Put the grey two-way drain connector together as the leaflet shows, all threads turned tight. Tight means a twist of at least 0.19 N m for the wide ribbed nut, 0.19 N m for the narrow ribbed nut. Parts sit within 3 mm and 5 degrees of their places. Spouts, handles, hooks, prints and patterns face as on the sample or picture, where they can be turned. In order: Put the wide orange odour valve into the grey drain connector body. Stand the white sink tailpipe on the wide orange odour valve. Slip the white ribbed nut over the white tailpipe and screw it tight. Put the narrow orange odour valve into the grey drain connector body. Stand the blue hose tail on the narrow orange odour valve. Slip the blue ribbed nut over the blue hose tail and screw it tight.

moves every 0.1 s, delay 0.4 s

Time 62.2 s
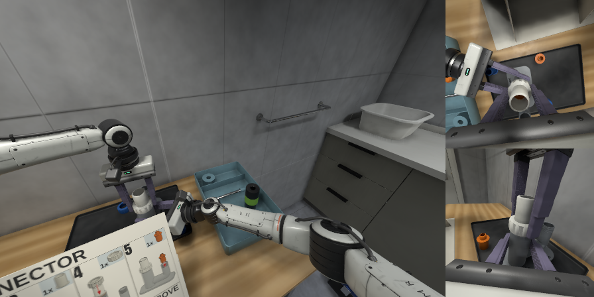C532 R431623340407531519520500598051e554580289 L435611339500600500406500466059e388535280

hold
L500500500500503500512
hold
hold
hold
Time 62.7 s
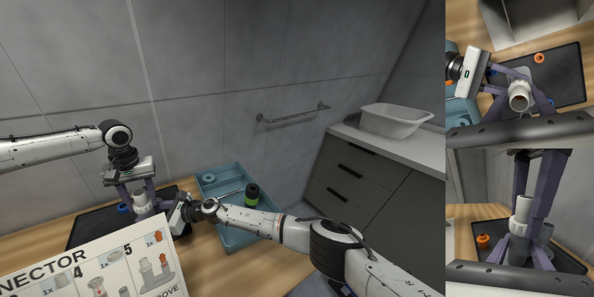C532 R431623339407531518519500598051e554580289 L435612339500600500406500467059e388535280

L500497500
L500492500500499500500
L500483500
L499473499500498500500
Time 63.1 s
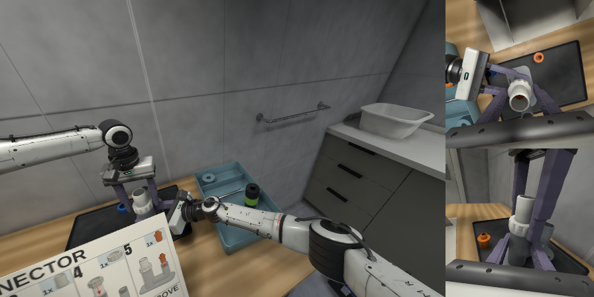C532 R431623339406531517517500598051e554580288 L435611339500600500405500470071e388535280

L498464497e498482495
L496457494499498500500
L493460486499498500500
L488471476
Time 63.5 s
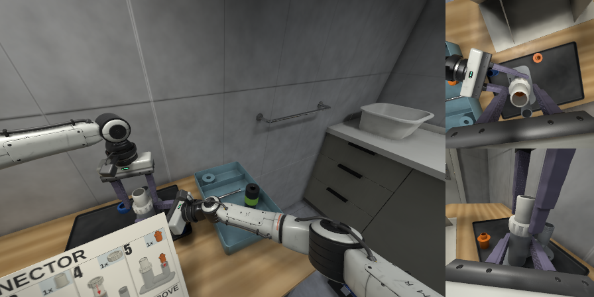C532 R431623339406531517517500598051e554580288 L435604338500600500405500468071e388532279

L485490470500499500500
L484514469500498500500
L486532472499498500500
L488540476499498500500e484514480
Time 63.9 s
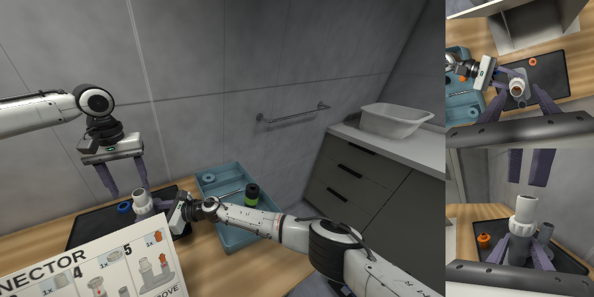C532 R431623339406531517517500598051e554580288 L431588332500600500406500466071e384526274

L491542480e488513484
L492543484500499500500e492514489
L494543487500498500500e495514493
L496539491500498500500e498512497
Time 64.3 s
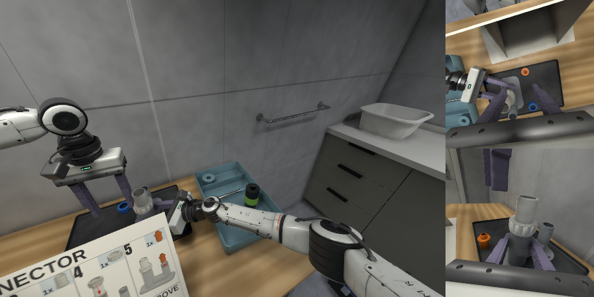C532 R431623339406531517518500598051e554580288 L425599320500600500407500463071e375531264

L497530495
L499519498500499500500
L500510500
L500504500
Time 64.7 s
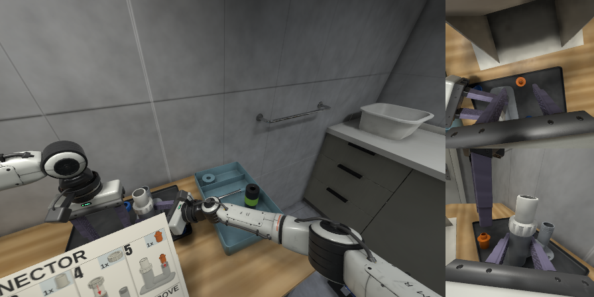C532 R431624339406531517518500598051e554580288 L422618314500600500408500461071e372537260

hold
hold
hold
L500506500500500500464
